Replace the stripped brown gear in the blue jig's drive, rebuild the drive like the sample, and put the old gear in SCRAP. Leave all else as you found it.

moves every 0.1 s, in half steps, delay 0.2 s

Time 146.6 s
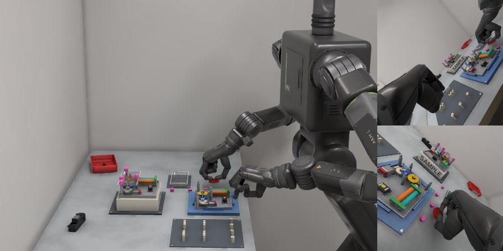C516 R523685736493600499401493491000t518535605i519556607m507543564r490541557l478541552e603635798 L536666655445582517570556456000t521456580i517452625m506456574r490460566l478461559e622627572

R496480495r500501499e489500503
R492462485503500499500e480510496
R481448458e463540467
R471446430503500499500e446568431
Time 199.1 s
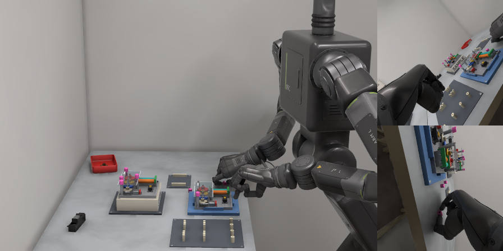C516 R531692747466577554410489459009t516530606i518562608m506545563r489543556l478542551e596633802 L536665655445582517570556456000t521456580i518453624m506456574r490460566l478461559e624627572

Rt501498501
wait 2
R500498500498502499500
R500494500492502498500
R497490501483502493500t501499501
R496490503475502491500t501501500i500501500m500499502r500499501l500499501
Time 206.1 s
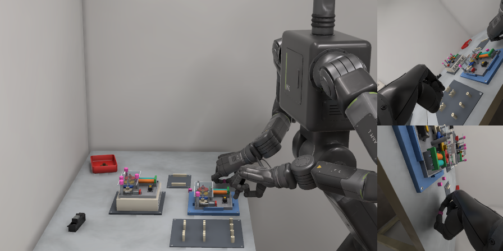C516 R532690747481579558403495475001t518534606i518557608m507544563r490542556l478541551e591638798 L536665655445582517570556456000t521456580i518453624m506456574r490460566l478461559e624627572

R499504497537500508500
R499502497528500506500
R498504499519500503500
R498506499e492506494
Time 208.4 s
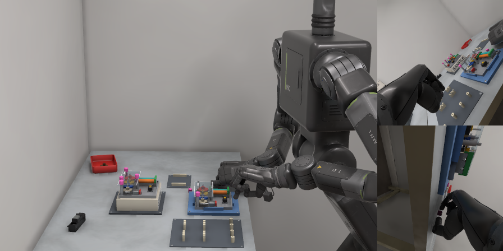C516 R532691747476553581404497473011t518527606i518562608m507544563r490542556l478541551e591647787 L536665655445582517570556456000t521456580i518453624m506456574r490460566l478461559e624627572

R496486503467502494500t499503500i499502500m500499506r500500503
R496490503461502493500t499503500m500498507r500499503l501498505
R498492504461502493500m500499507r500498507l500499503
R498492504461504493500m500500506l501497504
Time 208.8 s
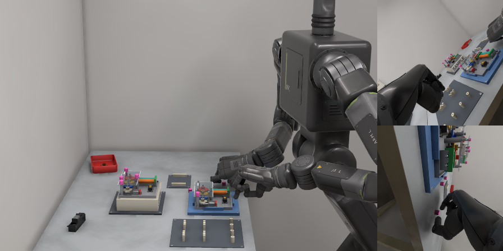C516 R532689747478567571403495475010t518529606i518563608m507544566r490542558l478541552e591644791 L536665655445582517570556456000t521456580i518453624m506456574r490460566l478461559e624627572

R498494504459504492500r500500504l501498503
R496494503459502492500r500500502
R498496504459502492500r500500502l500500502e488444553
R498496504461502493500
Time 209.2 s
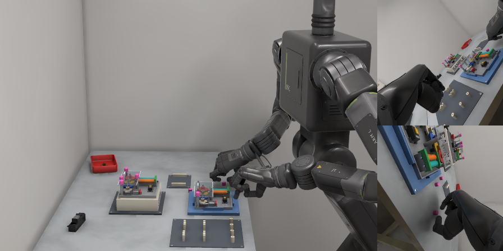C516 R532689747484585550402494479009t518530606i518564608m507543573r490540564l479538557e592636800 L536665655445582517570556456000t521456580i518453624m506456574r490460566l478461559e624627572

R498498504458504494500m500500501
R497498501458502494500l500501501
R499500502459502492500
R499500502463502492500
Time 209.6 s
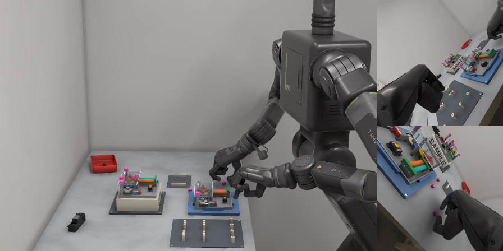C516 R532689746488596524402493483008t518530606i518564608m507543574r490540566l479538559e590625809 L536665655445582517570556456000t521456580i518453624m506456574r490460566l478461559e624627572

R496500503470502493500
R497500501480502496500
hold
hold
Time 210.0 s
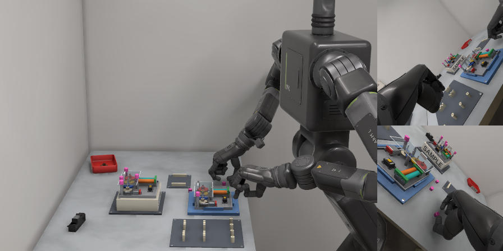C516 R532689746493600501401493485008t518530606i518564608m507543574r490540566l479539559e587614817 L536665655445582517570556456000t521456580i518453624m506456574r490460566l478461559e624627572

hold
R497508496
R497516496
R497518496
R498512499t499502500i500497500
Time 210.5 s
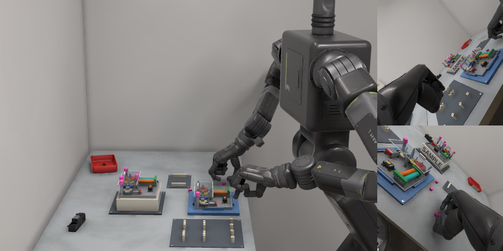C516 R532690746493600499401493486008t518530606i518564608m507543574r490540566l479539559e587612817 L536665655445582517570556456000t521456580i518453624m506456574r490460566l478461559e624627572

R498506499t499505500i500495500
R498504499i501495500
Ri501495500
Rt500500501i500495500
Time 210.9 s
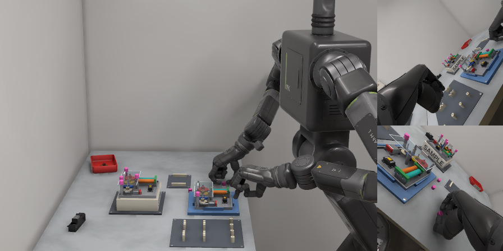C516 R532692745493600499401493486006t517532606i518562608m507543574r490540566l479539559e588614816 L536665655445582517570556456000t521456580i518453624m506456574r490460566l478461559e624627572

Rt501504497i501493496m500501499r500500499l500500499
Rt502513492i503486491m500500497r500500497l501500497
R498496499t503521487i504482486
R498488499m500500497r500500497
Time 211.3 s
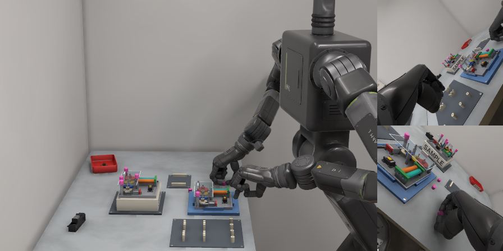C516 R532693745493600499401493486002t517534606i518558608m507543574r490540566l478539559e588615816 L536665655445582517570556456000t521456580i518453624m506456574r490460566l478461559e624627572

R498476499t503519490i504483490m500500497r500500497l501501498
R498468499t502514493i502487493m500500497l501500498
R498474499t502510495i502490495m500500497r500500497l500500498
Rm500500497r500500497l500500498
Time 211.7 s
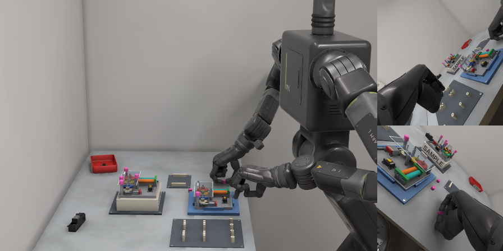C516 R532691745493600499401493486001t517535606i519557608m507543570r490540562l479539556e588614817 L536665655445582517570556456000t521456580i518453624m506456574r490460566l478461559e624627572

Rm500500497l500500498
Rt503510494i500490494m500500497r500501497l500501498
hold
Rt503512494m500501498l500501499
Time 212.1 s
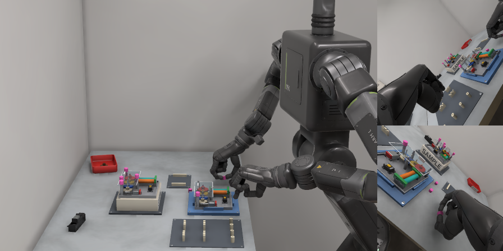C516 R532688745493600499401493486000t516535606i520557608m507543566r491540559l479540553e587612818 L536665655445582517570556456000t521456580i518453624m506456574r490460566l478461559e624627572

R498496499i502489493m500501498r499501499l500501499 L498498504
R495482493500502500500t502511494i502491494 L496498516
R488464480500504500500m500501499r499501499l500501499e488508498 L494496533
R473452452500506500500r500502499 L492494559
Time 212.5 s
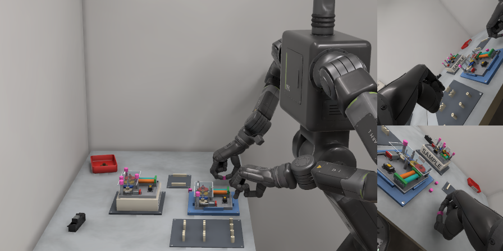C516 R532687745493600499401493486001t517534606i519557608m507544564r490541557l479541552e587612818 L536665655445582517570556456000t521456580i518453624m506456574r490460566l478461559e624627572

R461450425500508500500 L491494581
R450460406500510500500 L492502596
R446470397500510500500 L491512602e480574593
R445480394500510500500 L487528597e480564593
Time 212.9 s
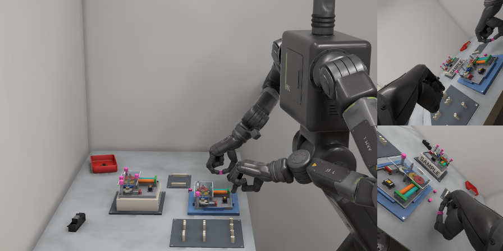C516 R529681739493600499401493489002t517534606i519557608m507545563r490542556l478542551e585621813 L535665664445582517570556456000t521456580i518453624m506456574r490460566l478461559e621637580

R444486391500510500500 L480542589
R446494392500510500500 L473556572e476540571
R449500399500508500500 L472560553e471526550
R458506417500508500500 L473552533e476516533
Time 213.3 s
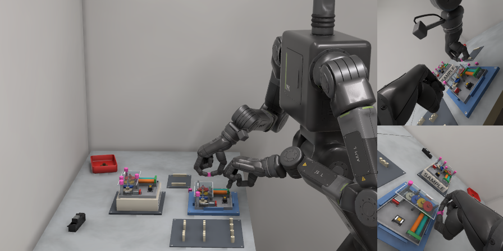C516 R517675716493600500400493497002t517534606i519557608m507545563r490543556l478542551e577646788 L532670685445582517570556456000t521456580i518453624m506456574r490460566l478461559e617650599

R468510440500506500500 L481536519e488510523
R484512471t503512494i501489494 L485524510501500498500e493506514
R494510490 L487520507e494504511
Rt503511495i501491495 L491516504
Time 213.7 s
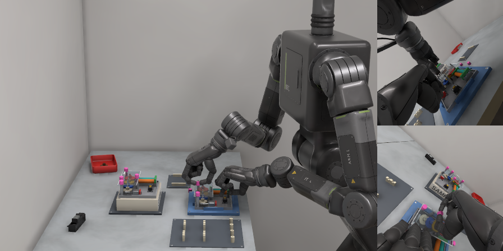C516 R509676700494600500400494502002t517534606i519557608m507545563r490543556l478542551e568654767 L528680694445582517570556456000t521456580i518453624m506456574r490460566l478461559e613654607

R499504502t502511494 L495514502
L500512500
L498508499
L498504499
